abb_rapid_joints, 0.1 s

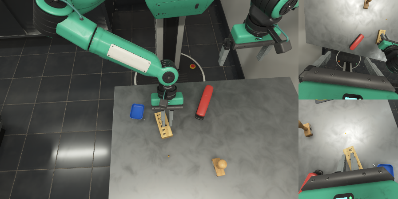R joints 109 29 -124 109 -116 60 -85, 637 -134 60, 50 -4 -86, -8 -100 0, 15. L joints 113 31 -92 99 -69 97 -111, 548 101 286, 0 0 -100, 0 -100 0, 110. Torso joints 598. Camera 926 -199 784, -48 1 -88, 11 99 -5
T_ROB_R: MoveAbsJ [108.9,29.4,-124.2,109.1,-116.0,59.7,-85.3], vmax, fine, tool0;
T_ROB_R: g_MoveTo 14.7;
T_ROB_L: MoveAbsJ [113.0,30.7,-91.6,99.0,-68.9,96.8,-110.7], vmax, fine, tool0;
T_ROB_L: g_MoveTo 110.0;
Set_torso [598.5];

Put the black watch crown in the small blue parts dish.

T_ROB_R: MoveAbsJ [107.9,29.4,-125.1,109.3,-117.8,59.0,-84.0], vmax, fine, tool0;
